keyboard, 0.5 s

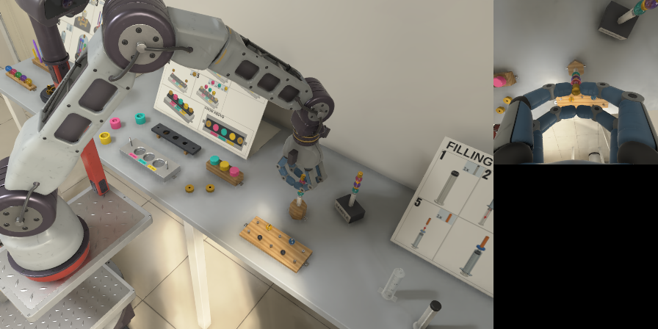R 146 757 698, 0 100 0, 73 0 -68, 8, tips 18 -11 131, 18 13 130, -18 8 128, -18 -7 128. Camera 1697, 1 71 71, 100 -2 0

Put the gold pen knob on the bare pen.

> a2 w16 e59 x8 middle 0 -1 1
